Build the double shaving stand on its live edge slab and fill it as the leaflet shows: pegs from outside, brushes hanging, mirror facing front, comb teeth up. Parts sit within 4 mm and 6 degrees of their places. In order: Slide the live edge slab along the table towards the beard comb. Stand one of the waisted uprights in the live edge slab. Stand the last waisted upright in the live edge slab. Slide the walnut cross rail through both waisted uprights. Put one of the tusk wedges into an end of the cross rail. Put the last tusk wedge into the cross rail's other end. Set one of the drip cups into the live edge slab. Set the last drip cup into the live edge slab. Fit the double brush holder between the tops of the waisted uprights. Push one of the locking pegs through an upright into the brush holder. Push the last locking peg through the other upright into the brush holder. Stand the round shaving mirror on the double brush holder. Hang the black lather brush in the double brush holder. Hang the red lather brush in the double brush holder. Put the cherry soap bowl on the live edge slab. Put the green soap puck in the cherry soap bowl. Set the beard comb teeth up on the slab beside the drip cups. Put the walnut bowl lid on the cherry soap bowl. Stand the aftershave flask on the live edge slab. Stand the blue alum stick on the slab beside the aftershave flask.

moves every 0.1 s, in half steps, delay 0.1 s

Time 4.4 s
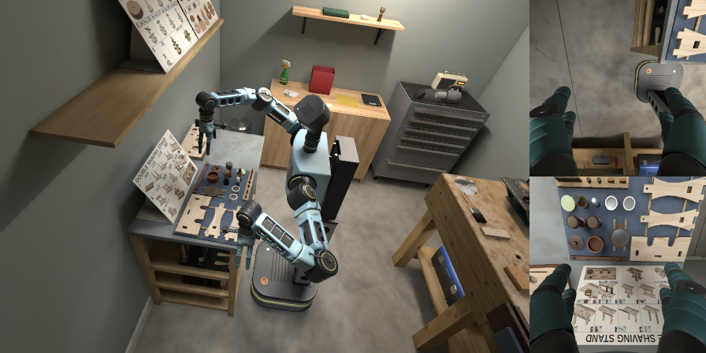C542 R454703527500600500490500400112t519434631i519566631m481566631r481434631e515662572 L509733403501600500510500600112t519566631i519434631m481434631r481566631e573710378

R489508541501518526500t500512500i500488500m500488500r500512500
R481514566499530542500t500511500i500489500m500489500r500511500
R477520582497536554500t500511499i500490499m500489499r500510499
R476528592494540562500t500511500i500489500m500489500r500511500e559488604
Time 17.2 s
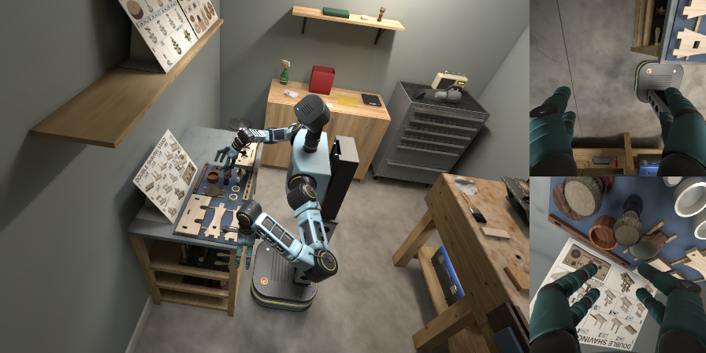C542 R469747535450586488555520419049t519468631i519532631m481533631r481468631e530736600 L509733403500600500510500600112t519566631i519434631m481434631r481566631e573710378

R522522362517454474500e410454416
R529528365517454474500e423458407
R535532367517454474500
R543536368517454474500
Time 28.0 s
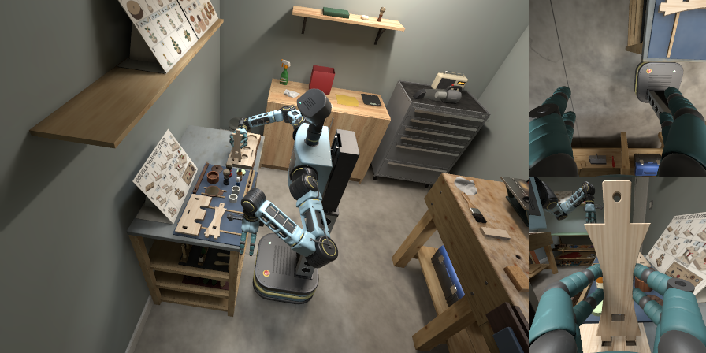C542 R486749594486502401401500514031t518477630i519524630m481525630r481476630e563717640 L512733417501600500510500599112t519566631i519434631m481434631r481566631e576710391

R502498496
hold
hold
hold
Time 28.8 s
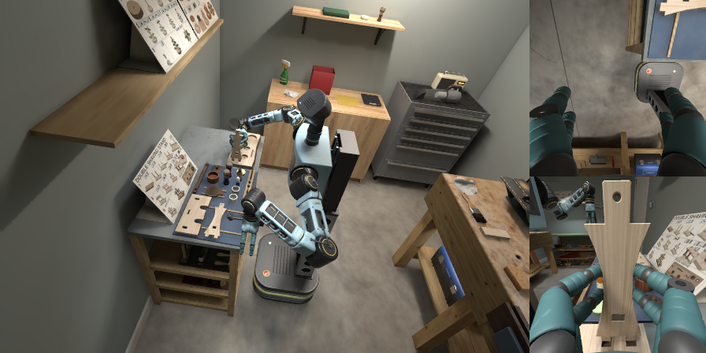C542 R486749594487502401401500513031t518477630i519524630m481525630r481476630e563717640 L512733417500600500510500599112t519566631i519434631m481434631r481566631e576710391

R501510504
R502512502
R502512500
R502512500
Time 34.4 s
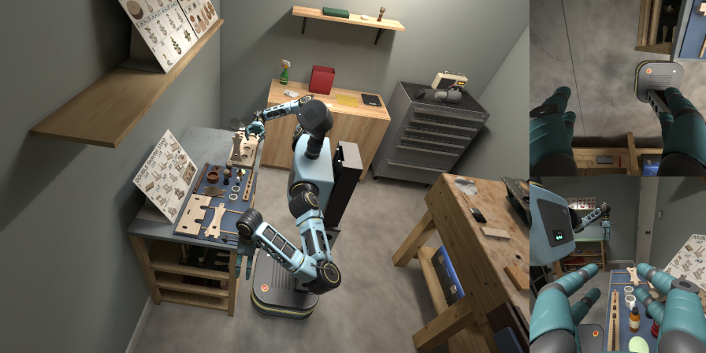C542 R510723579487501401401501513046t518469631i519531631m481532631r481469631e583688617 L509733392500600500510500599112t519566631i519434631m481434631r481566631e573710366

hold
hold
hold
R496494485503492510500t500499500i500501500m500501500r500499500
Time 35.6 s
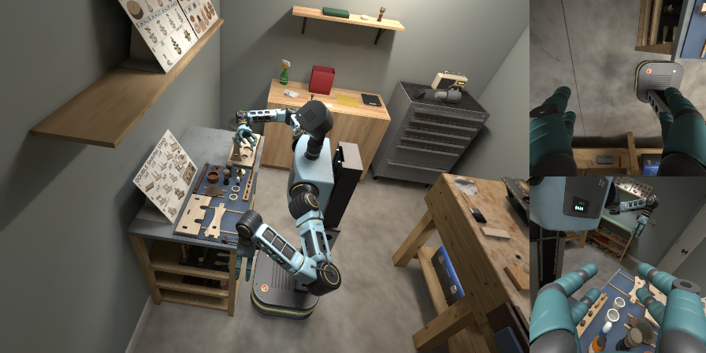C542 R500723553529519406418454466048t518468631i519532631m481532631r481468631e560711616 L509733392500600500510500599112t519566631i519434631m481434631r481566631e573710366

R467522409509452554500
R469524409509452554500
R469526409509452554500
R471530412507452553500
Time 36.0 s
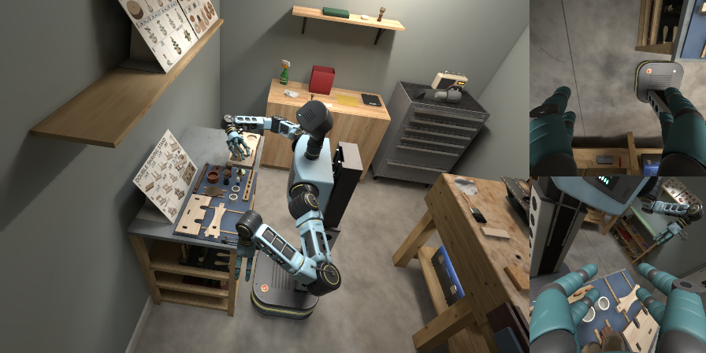C542 R495727539545534418447436444048t518468631i519532631m481532631r481468631e545719609 L509733392500600500510500599112t519566631i519434631m481434631r481566631e573710366

R471532412508450551500
R471534412508450551500
R473536414508450551500
R475538414507450553500e431476425
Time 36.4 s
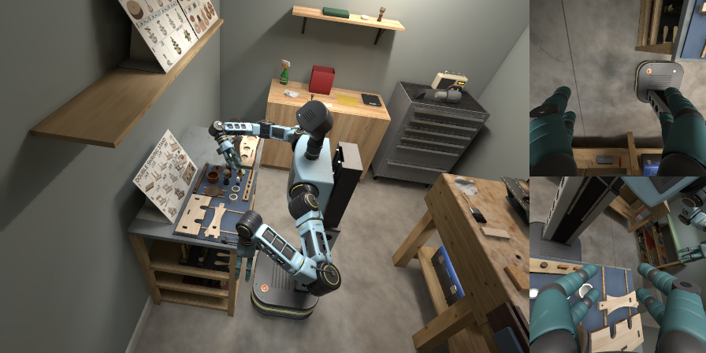C542 R488735522556556439494429430048t518468631i519532631m481532631r481468631e524721591 L509733391500600500510500599112t519566631i519434631m481434631r481566631e573711366

R474540416507448553500e437466425
R474542418508448551500e443466422
R474544420508448551500
R476546420508448551500
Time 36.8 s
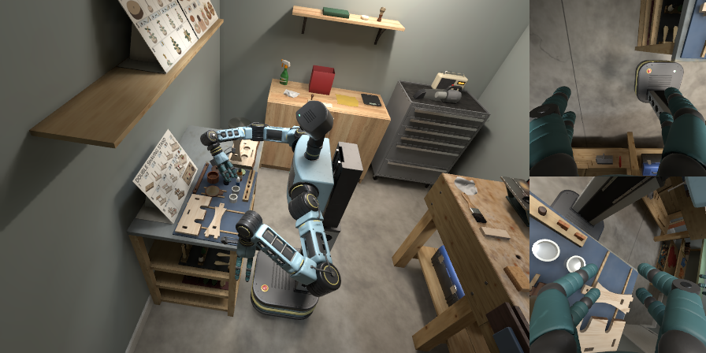C542 R484742509553573457534436431048t518468631i519532631m481532631r481468631e515716581 L509733391500600500510500599112t519566631i519434631m481434631r481566631e573711366

R478548423508448551500
R478550423510448550500
R479554425510448550500
R479558427510448550500
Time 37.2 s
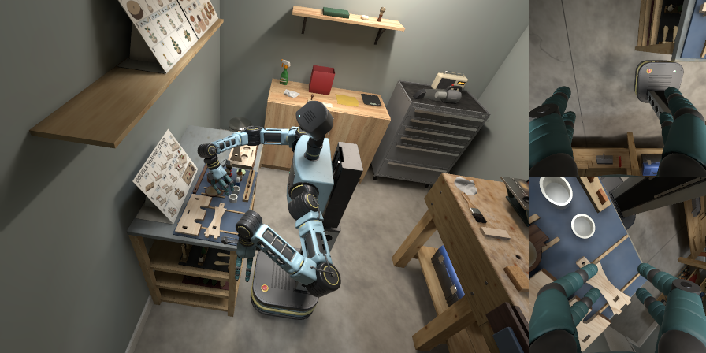C542 R478752493537591480575458449048t518468631i519532631m481532631r481468631e507712562 L509733391500600500510500599112t519566631i519434631m481434631r481566631e573711366

R481560431509448552500
R482562437512450550500
R485562444512452546500
R489554456509462537500
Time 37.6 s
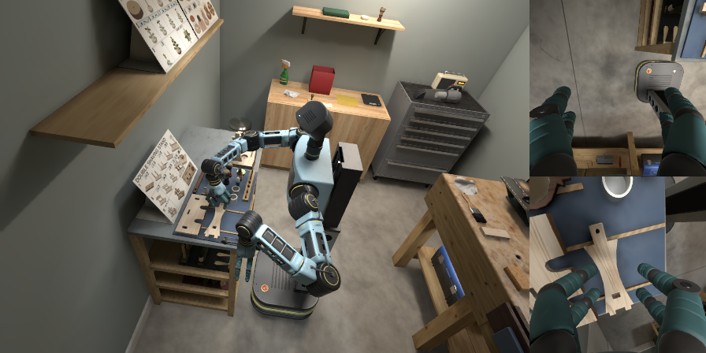C542 R474762483516599494594483471048t518468631i519532631m481533631r481468631e506711552 L509733391500600500510500599112t519566631i519434631m481434631r481566631e573711366

R494540469506472529500
R498524484502484516500
hold
R502504502500498502500
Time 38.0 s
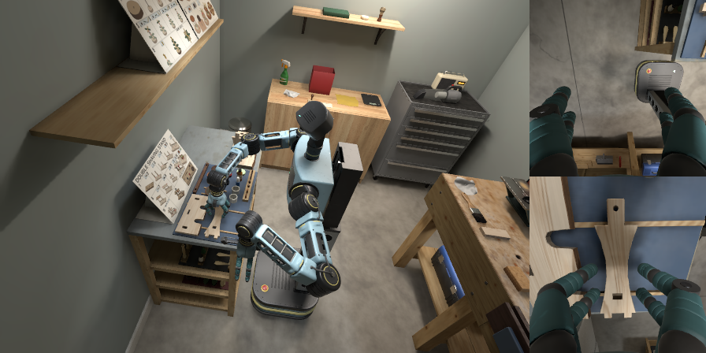C542 R472769477501600500599499487048t518468631i519532631m481532631r481468631e506712546 L509733391500600500510500599112t519566631i519434631m481434631r481566631e573711366

hold
R502500502
hold
R502500502
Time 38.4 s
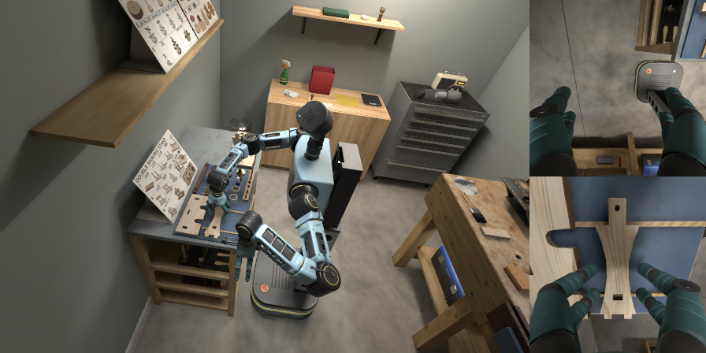C542 R472769477500600500599500488048t518468631i519532631m481532631r481468631e506712546 L509733391500600500510500599112t519566631i519434631m481434631r481566631e573711366

R502516502
R502532500
R502542500
R502542500
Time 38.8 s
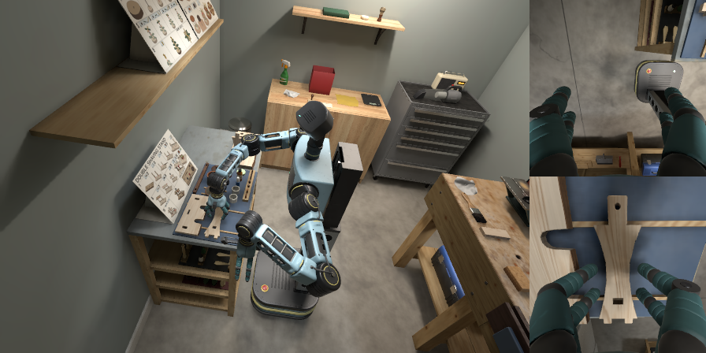C542 R472774477501600500599499488048t518468631i519532631m481532631r481468631e507714545 L509733391500600500510500599112t519566631i519434631m481434631r481566631e573711366

R502538500
R502532500
R502520502
hold
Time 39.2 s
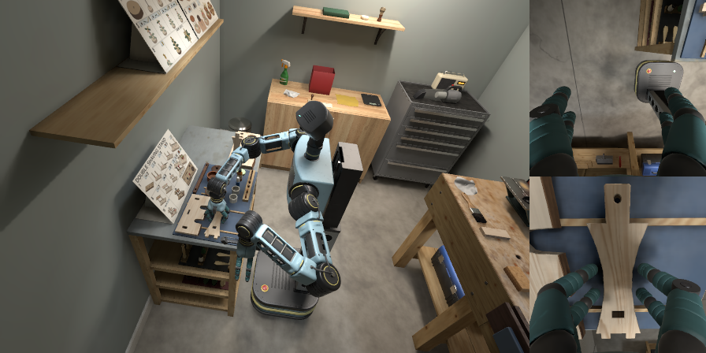C542 R472779477501600500599499488048t518468631i519532631m481532631r481468631e507716544 L509733391500600500510500599112t519566631i519434631m481434631r481566631e573711366

R502502502
Rt500506500i500494500m500494500r500506500
Rt500503499i500496499m500495499r500505499
Rt500512497i500482496m500482496r500519495
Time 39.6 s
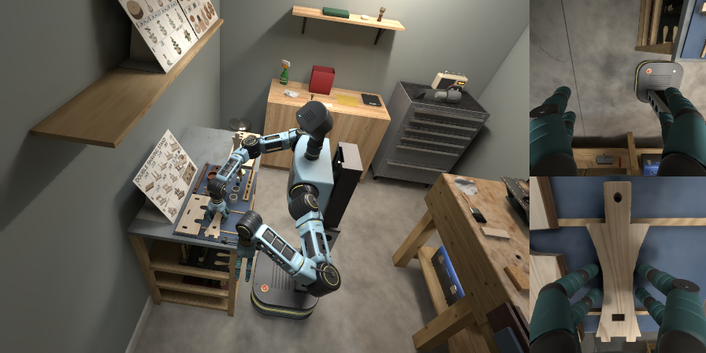C542 R472780477500600500599500488042t518471631i519529631m481529631r481471631e507716544 L509733391500600500510500599112t519566631i519434631m481434631r481566631e573711366

Rt500505500i500495500m500495500r500505500
Rt500500501i500502501m500502501r500499501
Rt500508498i500487497m500485496r500516496
Rt500519493i500470488m500469487r500531487
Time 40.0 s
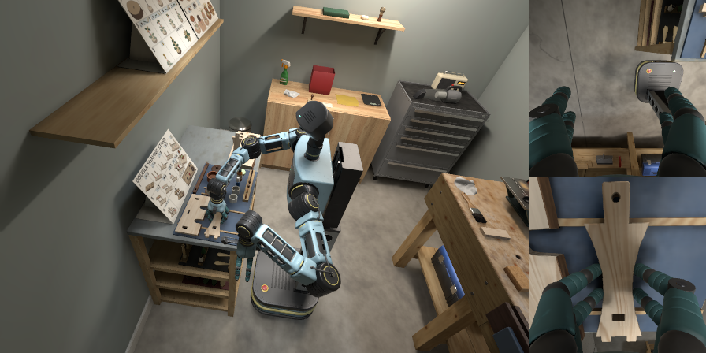C542 R472780477500600500599500488035t518475631i519526631m481527631r481474631e507716544 L509733391500600500510500599112t519566631i519434631m481434631r481566631e573711366

Rt500526489i500461480m500459479r500540479
R502496502t500524490m500461480
R502484502i500463481r500538481
R502472502t500522491m500462481r500537481
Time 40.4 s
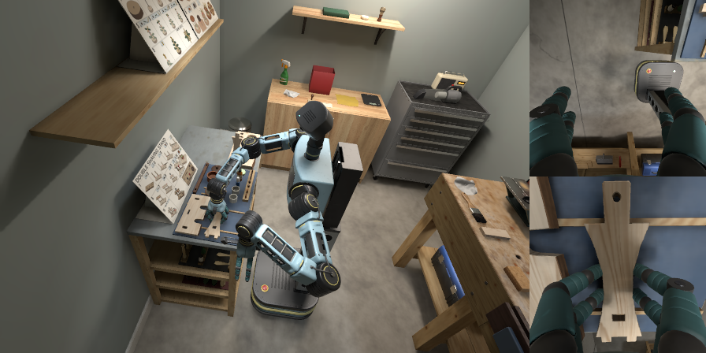C542 R472780477500600500599500488031t518477630i519524630m481525630r481476630e507716544 L509733391500600500510500599112t519566631i519434631m481434631r481566631e573711366

R502466502i500464482
R504466502
hold
R502488500
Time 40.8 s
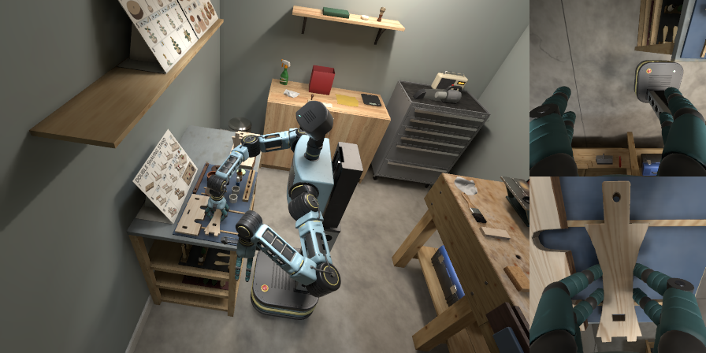C542 R472775477500600500599500487031t518477630i519524630m481525630r481476630e507714545 L509733391500600500510500599112t519566631i519434631m481434631r481566631e573711366

hold
hold
hold
hold
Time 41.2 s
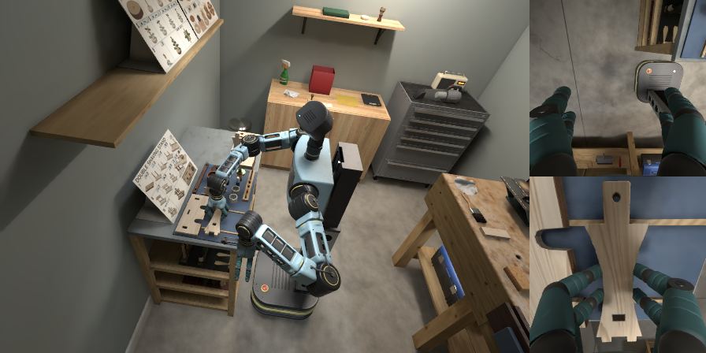C542 R472774477500600500599500487031t518477630i519524630m481525630r481476630e507714545 L509733391500600500510500599112t519566631i519434631m481434631r481566631e573711366

hold
R501498504
hold
hold
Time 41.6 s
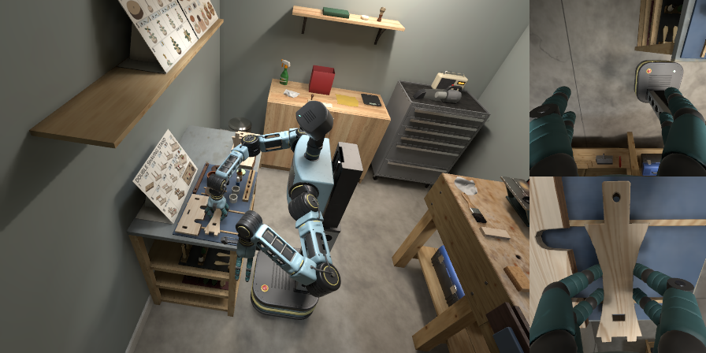C542 R472774477500600500599500487031t518477630i519524630m481525630r481476630e507714545 L509733391500600500510500599112t519566631i519434631m481434631r481566631e573711366

hold
R504470502
R504440502
R504404502
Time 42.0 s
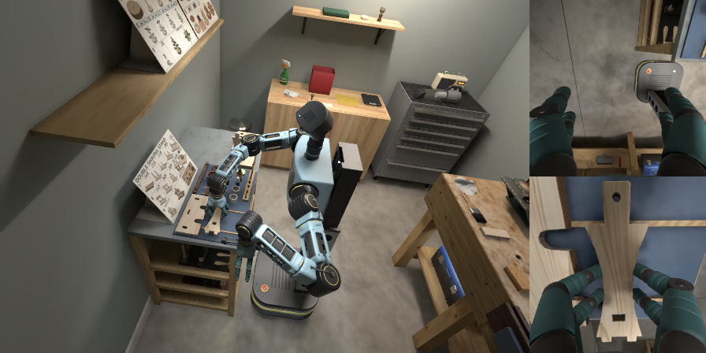C542 R472771477500600500599500487031t518477630i519524630m481525630r481476630e507713545 L509733391501600500510500599112t519566631i519434631m481434631r481566631e573711366

R504388502
R504396502
R502418502
R502450502500500500500
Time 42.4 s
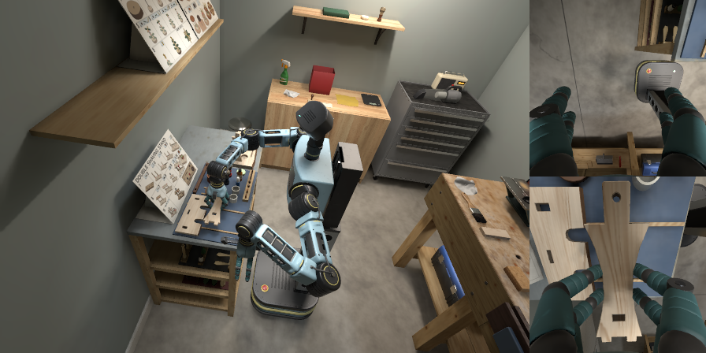C542 R472753477500600500599500488031t518477630i519524630m481525630r481476630e505705546 L509733391500600500510500599112t519566631i519434631m481434631r481566631e573711366

hold
hold
hold
hold
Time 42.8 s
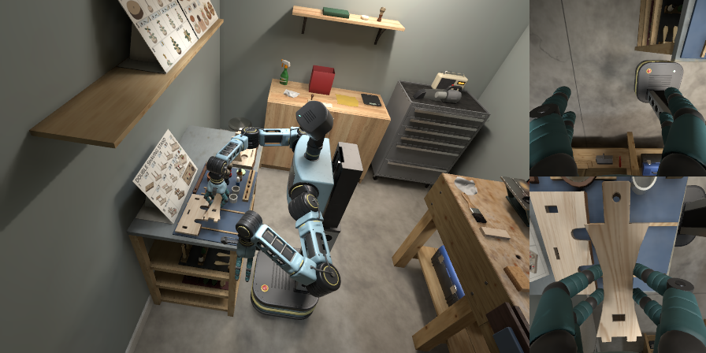C542 R472749477500600500599500488031t518477630i519524630m481525630r481476630e505702546 L509733391501600500510500599112t519566631i519434631m481434631r481566631e573711366

B500497500
B500489500
Rt501521492 B500478500
B500466499
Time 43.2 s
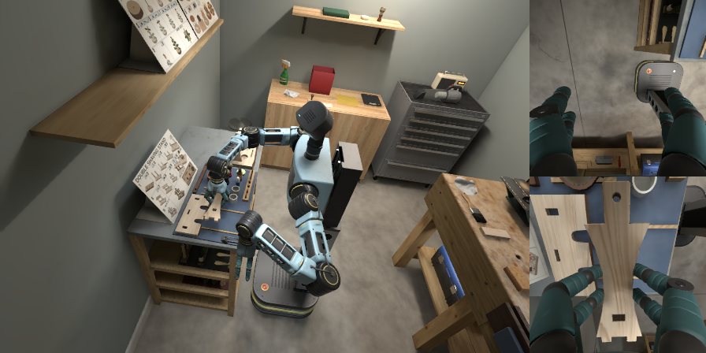C542 R472749481500600501599500488031t518477630i519524630m481525630r481476630e505702551 L510734395501600501510499599112t519566631i519434631m481434631r481566631e574711371

B500455499
B499447499
B499441499
B500437499
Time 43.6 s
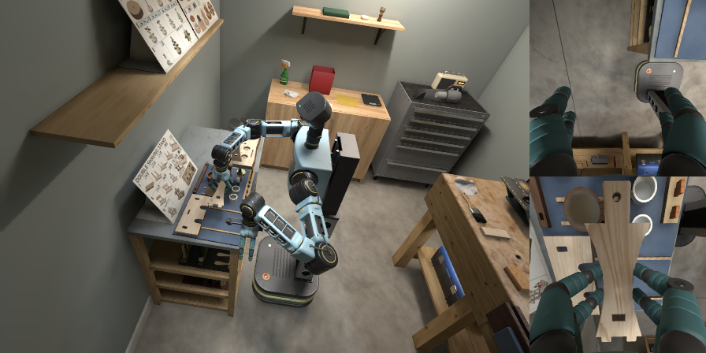C542 R475749505500600500599500487031t519477630i519524630m481525630r481476630e508702574 L512733419500600500511500599112t519566631i519434631m481434631r481566631e576711393

B500435499
B500436499
B500440498
B499445499
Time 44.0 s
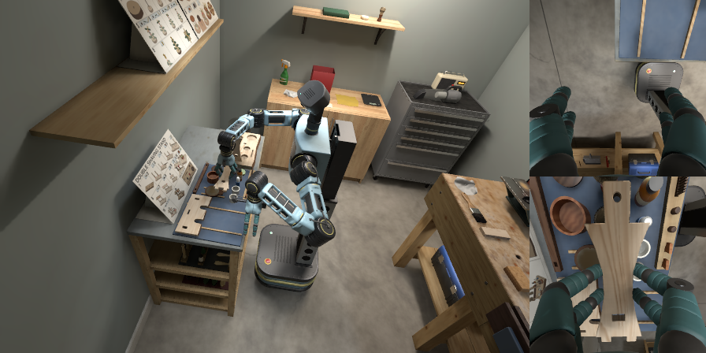C542 R477749529500600500599500487031t519477630i519524630m481525630r481476630e510702594 L514733443500600500511500599112t519566631i519434631m481434631r481566631e578711414

B499452499
B500461499
B500472499
B500484500
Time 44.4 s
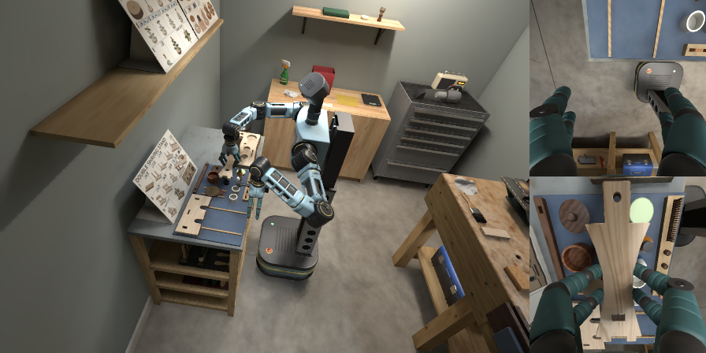C542 R480749549500600500599500487031t519477630i519524630m481525630r481476630e513702615 L516733463500600500511500599112t519566631i519434631m481434631r481566631e580711435

hold
hold
hold
hold
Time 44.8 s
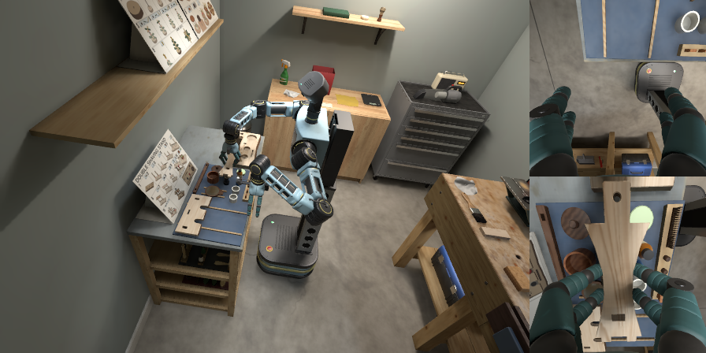C542 R480749551500600500599500487031t519477630i519524630m481525630r481476630e514702620 L516733464501600500511499599112t519566631i519434631m481434631r481566631e580711439

hold
hold
hold
hold
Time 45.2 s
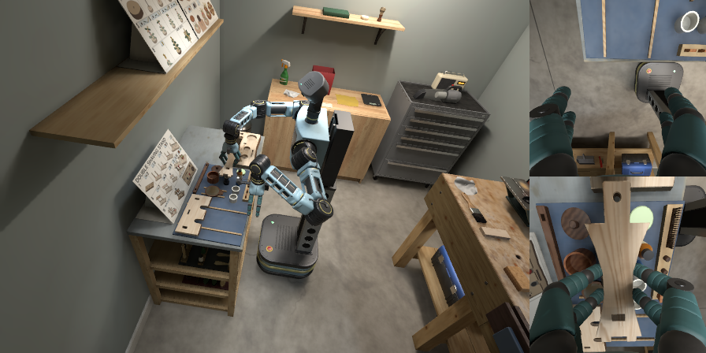C542 R480749552500600500599500487031t519477630i519524630m481525630r481476630e513702620 L516733465500600500511500599112t519566631i519434631m481434631r481566631e580711439

hold
hold
hold
R496484512497510492500
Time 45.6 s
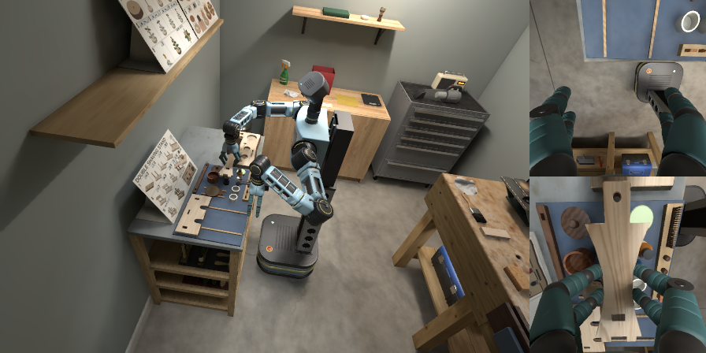C542 R480749551500600500599500487031t519477630i519524630m481525630r481476630e513702620 L516733465500600500511500599112t519566631i519434631m481434631r481566631e580711439

R487466521494522481500
R478446533492536471500
R472434543491546463500
R473426551491552457500e501464494 Le498500500
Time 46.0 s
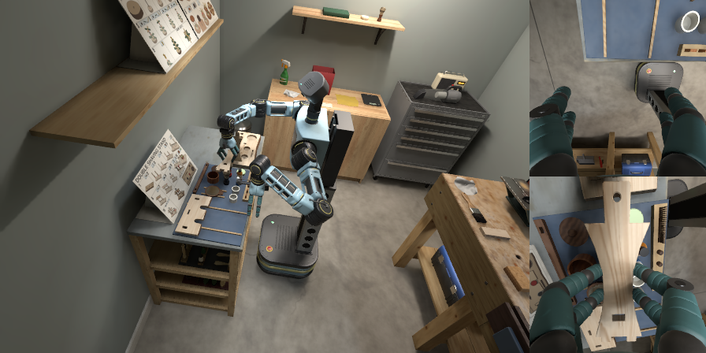C542 R477743555512599495595487472031t519477630i519524630m481525630r481476630e513701620 L516733465500600500511500599112t519566631i519434631m481434631r481566631e580711439

R475424553492554455500e501462490
R478424558492554455500e503460494
R482426562492556455500e502460500
R489430569494556453500
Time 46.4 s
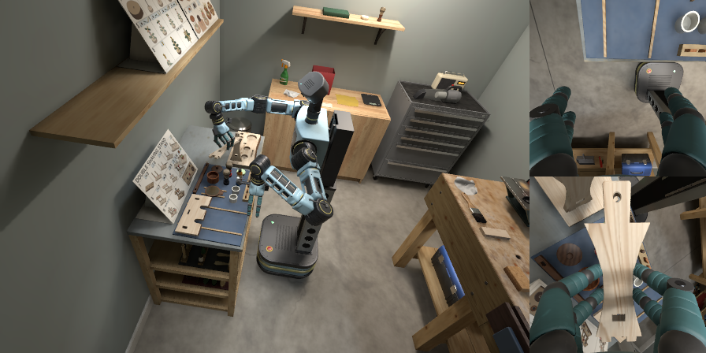C542 R473729564536592482573460445031t519477630i519524630m481525630r481476630e513695620 L516733465500600500511500599112t519566631i519434631m481434631r481566631e580711439

R497434574494556453500e503476527
R508448582494554453500e503490559
R517460587494554453500e506504592
R526478592494554451500
